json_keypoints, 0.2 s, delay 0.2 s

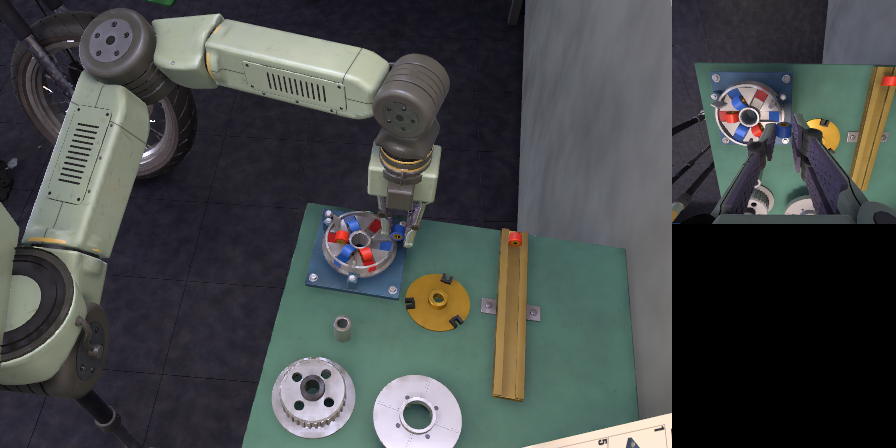R 675 130 954, 1 0 -100, 94 -35 1, 19. Base. Camera 509 -369 1694, 9 57 -82, 99 -17 -1
{"arm": {"points": [673.4, 130.5, 1074.4, 656.2, 137.3, 954.2, 693.0, 123.6, 954.6]}, "base": [0.0, 0.0, 0.000]}

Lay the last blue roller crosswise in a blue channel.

{"arm": {"points": [658.5, 140.0, 1061.7, 642.2, 146.2, 941.7, 674.5, 133.9, 941.6]}, "base": [-0.1, 0.1, 0.000]}
